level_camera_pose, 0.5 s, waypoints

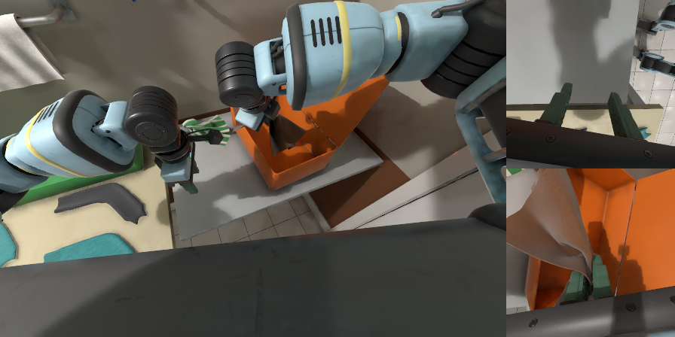R 42 310 372, 30 79 53, 47 -61 64, 8. L -156 389 215, 0 100 1, 12 1 -99, 50. Base. Head -6 57. Camera 1308, 0 84 54, 100 0 0
R510577343530579553547439564008 L461597304500600501512501401050 B500500500 E500500

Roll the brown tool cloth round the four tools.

R515577352539582542566443549007
